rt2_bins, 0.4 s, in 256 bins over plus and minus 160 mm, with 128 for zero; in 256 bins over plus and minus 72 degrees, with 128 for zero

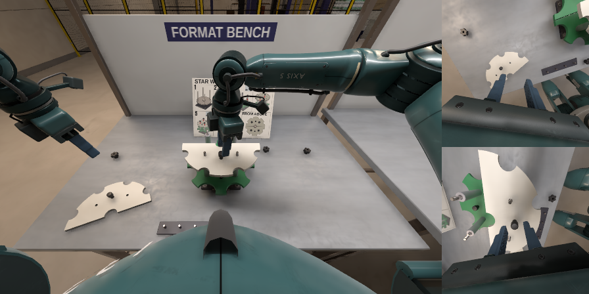R 416 -7 237, -1 6 -100, -96 -28 0, 34. L 375 342 274, 10 -7 -99, -53 -85 0, 40. Base. Head 0 45. Camera 111 0 544, 71 0 -71, 0 -100 0

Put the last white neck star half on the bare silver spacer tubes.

0 119 62 150 123 126 172 177 128 160 49 132 133 92 163 128 128 128 128 128
